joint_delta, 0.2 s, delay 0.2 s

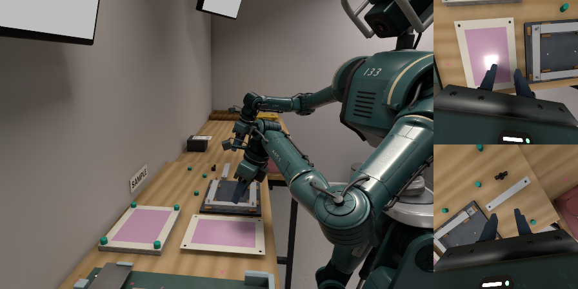R joints 44 58 -48 111 -128 90 64, 475 -321 131, 30 -12 -95, -38 -93 0, 36. L joints 47 32 -59 116 43 -94 -133, 446 95 113, 33 -11 -94, -31 -95 0, 37. Torso joints 481. Base. Camera 416 832 482, 12 -95 -28, -99 -12 0

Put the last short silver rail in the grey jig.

R518449502443461567643500 L498505501503503501498500 B500500500
